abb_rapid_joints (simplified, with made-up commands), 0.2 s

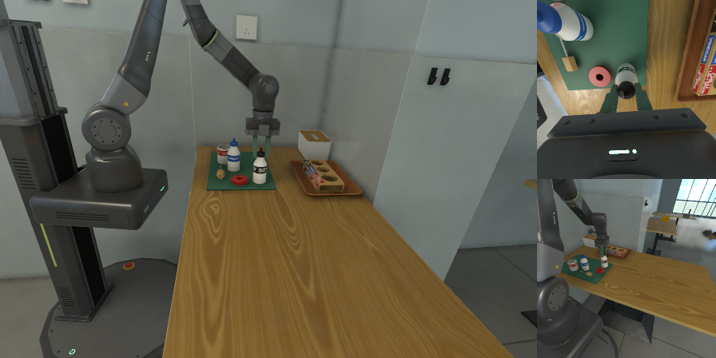R joints -26 35 94 0 51 -74, 496 141 119, 0 0 -100, 98 18 0, 29. Torso joints 396. Base. Camera 522 -778 469, 1 90 -44, 100 2 6
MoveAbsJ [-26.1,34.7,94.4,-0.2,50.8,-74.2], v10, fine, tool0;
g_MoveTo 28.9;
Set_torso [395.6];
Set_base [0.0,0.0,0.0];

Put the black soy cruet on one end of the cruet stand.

MoveAbsJ [-26.1,33.6,93.9,-0.2,52.4,-74.2], v50, fine, tool0;
g_MoveTo 0.1;
Set_base [-0.1,0.0,0.0];
